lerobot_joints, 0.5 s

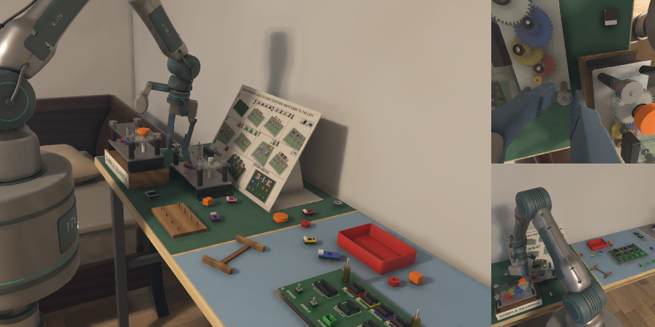R joints -43 37 106 9 43 -55, 384 367 903, -15 1 -99, -99 -2 15, 30. Torso joints 199. Base. Camera 467 -1031 1363, 10 93 -35, 99 -9 5
{"j1.pos": -43.1, "j2.pos": 36.8, "j3.pos": 106.3, "j4.pos": 8.8, "j5.pos": 43.1, "j6.pos": -54.5, "grip.pos": 34, "t1.pos": 198.6, "forward.pos": 0.0, "left.pos": 0.0, "turn_left.pos": 0.0}

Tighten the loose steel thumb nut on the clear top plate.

{"j1.pos": -45.7, "j2.pos": 37.3, "j3.pos": 105.2, "j4.pos": -3.8, "j5.pos": 45.3, "j6.pos": -107.1, "grip.pos": 34, "t1.pos": 198.6, "forward.pos": -0.1, "left.pos": 0.2, "turn_left.pos": 0.0}
